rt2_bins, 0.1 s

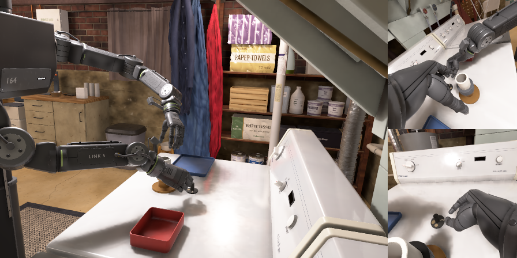R 614 59 51, 22 67 -71, 95 -31 0, 2, tips 13 29 103, 14 50 104, 5 37 61, -9 33 55, -18 33 49. L 521 154 149, -19 -25 -95, -65 76 -7, 80, tips 13 7 104, 17 -86 105, 3 -85 105, -10 -86 102, -22 -83 89. Base. Camera 766 -728 424, -16 96 -23, 98 17 3

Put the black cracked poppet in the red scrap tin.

0 128 128 128 128 128 128 217 128 128 128 128 128 128 128 128 128 128 128 128 128 128 128 127 134 129 120 136 135 2 128 128 128 128 128 128 128 128 128 128 128 128 128 128 128 128 128 128
